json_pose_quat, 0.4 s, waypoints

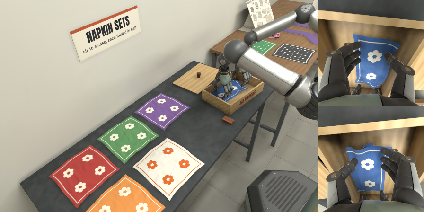R 590 -88 57, -1 0 -100, -100 0 1, 56, tips 0 -43 145, 23 32 146, 0 32 146, -23 33 146. L 591 97 58, 0 0 -100, 100 2 0, 58, tips 0 42 145, 23 -32 147, 0 -33 147, -23 -33 147. Base. Camera -99 1053 934, 63 -44 -64, -62 -78 -9
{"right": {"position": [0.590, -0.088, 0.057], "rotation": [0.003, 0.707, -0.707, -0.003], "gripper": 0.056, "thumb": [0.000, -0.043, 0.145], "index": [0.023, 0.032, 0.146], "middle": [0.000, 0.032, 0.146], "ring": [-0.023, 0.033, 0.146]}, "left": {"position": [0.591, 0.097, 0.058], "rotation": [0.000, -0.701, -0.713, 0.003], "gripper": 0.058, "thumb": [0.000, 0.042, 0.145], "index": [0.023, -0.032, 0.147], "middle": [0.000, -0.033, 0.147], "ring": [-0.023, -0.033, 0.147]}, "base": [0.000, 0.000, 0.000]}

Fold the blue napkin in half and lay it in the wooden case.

{"right": {"position": [0.581, -0.087, 0.057], "gripper": 0.031, "thumb": [0.000, -0.025, 0.145], "index": [0.023, 0.021, 0.147], "middle": [0.000, 0.021, 0.146], "ring": [-0.023, 0.021, 0.146]}, "left": {"position": [0.582, 0.098, 0.058], "gripper": 0.032, "thumb": [0.000, 0.026, 0.145], "index": [0.023, -0.022, 0.147], "middle": [0.000, -0.022, 0.147], "ring": [-0.023, -0.022, 0.147]}}
